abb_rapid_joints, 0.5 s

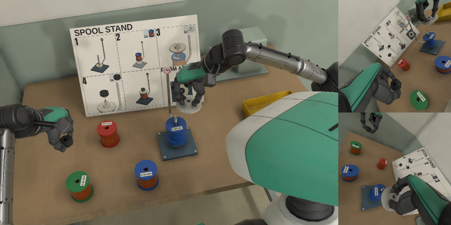R joints 111 26 -63 102 77 -86 33, 534 29 181, 0 0 -100, 76 65 0, 19, tips 16 32 124, 23 64 125, 6 66 125, -10 42 56, -22 42 51. L joints 141 81 -95 97 109 -79 -16, 535 374 187, 0 -1 -100, -82 57 -1, 14, tips 14 -27 124, 15 -67 125, 6 -45 62, -10 -43 56, -22 -42 51. Torso joints 104. Base. Camera -39 310 795, 65 -25 -72, -40 -91 -5
T_ROB_R: MoveAbsJ [111.0,26.4,-62.8,102.0,76.8,-86.5,32.9], vmax, fine, tool0;
T_ROB_R: g_MoveTo 18.5;
T_ROB_R: Set_thumb [15.5,31.8,123.9];
T_ROB_R: Set_index [23.4,64.4,125.4];
T_ROB_R: Set_middle [6.1,66.3,125.1];
T_ROB_R: Set_ring [-10.0,42.1,56.2];
T_ROB_R: Set_little [-21.7,41.6,51.3];
T_ROB_L: MoveAbsJ [141.0,81.3,-95.5,96.5,109.5,-79.4,-16.0], vmax, fine, tool0;
T_ROB_L: g_MoveTo 14.3;
T_ROB_L: Set_thumb [14.1,-26.6,123.8];
T_ROB_L: Set_index [14.9,-66.9,125.1];
T_ROB_L: Set_middle [6.1,-45.0,62.4];
T_ROB_L: Set_ring [-10.0,-43.1,55.6];
T_ROB_L: Set_little [-21.8,-41.6,50.5];
Set_torso [104.3];
Set_base [0.0,0.0,0.0];

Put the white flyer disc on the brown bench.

T_ROB_R: MoveAbsJ [108.9,36.5,-60.1,108.4,80.6,-86.7,29.5], vmax, fine, tool0;
T_ROB_R: g_MoveTo 3.6;
T_ROB_R: Set_thumb [16.3,43.5,120.4];
T_ROB_R: Set_index [22.5,58.8,124.0];
T_ROB_R: Set_middle [6.0,59.7,122.9];
T_ROB_R: Set_ring [-10.1,42.4,55.9];
T_ROB_R: Set_little [-21.1,40.7,52.0];
T_ROB_L: MoveAbsJ [140.9,81.3,-95.5,96.6,109.4,-79.4,-16.0], vmax, fine, tool0;
T_ROB_L: g_MoveTo 0.3;
T_ROB_L: Set_thumb [14.8,-38.9,120.7];
T_ROB_L: Set_index [16.9,-53.3,121.3];
T_ROB_L: Set_middle [6.1,-45.0,62.3];
T_ROB_L: Set_ring [-10.3,-42.5,55.7];
T_ROB_L: Set_little [-21.2,-41.1,50.9];
